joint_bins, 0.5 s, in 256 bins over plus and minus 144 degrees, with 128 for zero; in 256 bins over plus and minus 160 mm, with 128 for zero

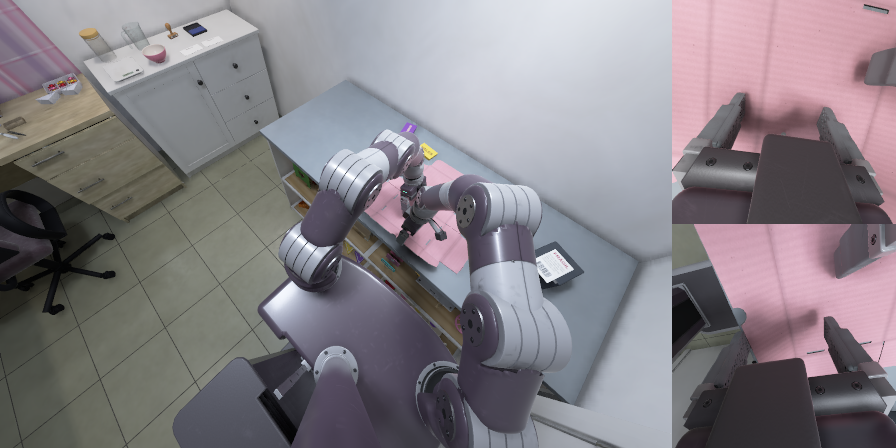R joints -39 50 19 81 -3 31 -47, 412 93 50, 2 -1 -100, 100 -2 2, 94. L joints 6 51 47 40 30 49 -118, 539 153 19, 0 -38 -93, -100 1 -1, 91. Torso joints 735. Base. Camera -18 44 790, 32 32 -89, 70 -71 0

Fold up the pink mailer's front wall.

126 128 131 130 127 122 132 255 128 130 126 126 127 129 129 255 128 128 128 128
